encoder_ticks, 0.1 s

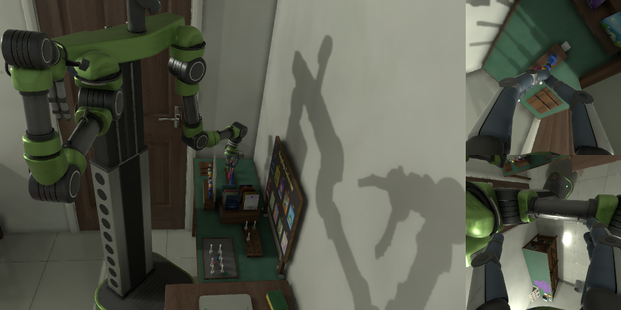R joints 58 78 109 4 108 -3, 188 -404 1703, -23 36 -90, 56 -71 -42, 126, tips 0 -75 146, 12 74 147, -12 74 147. L joints 82 4 79 0 -108 0, 135 599 886, 3 25 -97, -14 -96 -25, 2, tips 0 10 146, 12 1 142, -12 -20 150. Torso joints 832. Base. Camera 1021 -940 2165, -42 71 -56, 83 55 9
2707,2932,3293,2092,3274,2009,126,0,-75,146,12,74,147,-12,74,147,2976,2089,2946,2043,817,2048,2,0,10,146,12,1,142,-12,-20,150,832,0,0,2048

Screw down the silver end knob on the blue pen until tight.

2707,2932,3293,2092,3274,2009,126,0,-75,146,12,74,147,-12,74,147,2977,2088,2946,2043,817,2048,21,0,20,146,12,-19,147,-12,-18,147,832,0,0,2048
